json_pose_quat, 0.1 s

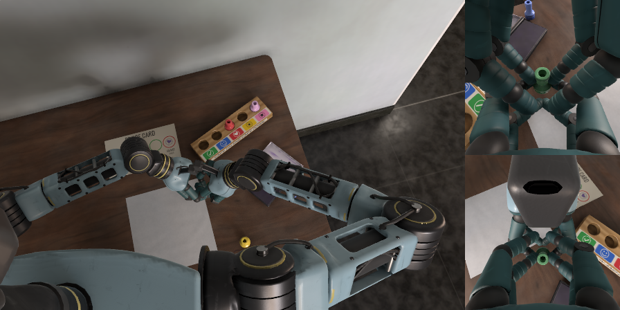R 341 -110 77, 15 56 -81, 97 -25 0, 9, tips 19 -12 131, 19 13 131, -19 14 129, -19 -13 129. L 342 -107 36, -17 -64 -75, -97 26 0, 19, tips 18 17 130, 19 -18 130, -19 -5 126, -19 5 126. Base. Camera 62 -232 998, 36 5 -93, -3 -100 -7
{"right": {"position": [0.341, -0.110, 0.077], "rotation": [0.186, -0.752, -0.584, -0.243], "gripper": 0.009, "thumb": [0.019, -0.012, 0.131], "index": [0.019, 0.013, 0.131], "middle": [-0.019, 0.014, 0.129], "ring": [-0.019, -0.013, 0.129]}, "left": {"position": [0.342, -0.107, 0.036], "rotation": [0.280, 0.570, -0.742, 0.217], "gripper": 0.019, "thumb": [0.018, 0.017, 0.130], "index": [0.019, -0.018, 0.130], "middle": [-0.019, -0.005, 0.126], "ring": [-0.019, 0.005, 0.126]}, "base": [0.000, 0.000, 0.000]}

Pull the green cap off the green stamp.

{"right": {"position": [0.340, -0.110, 0.084], "thumb": [0.019, -0.013, 0.131], "middle": [-0.019, -0.002, 0.122], "ring": [-0.019, 0.003, 0.122]}, "left": {"rotation": [0.281, 0.570, -0.741, 0.217], "gripper": 0.004, "thumb": [0.018, -0.011, 0.115], "index": [0.019, 0.025, 0.101], "middle": [-0.019, 0.023, 0.105], "ring": [-0.019, -0.023, 0.105]}}
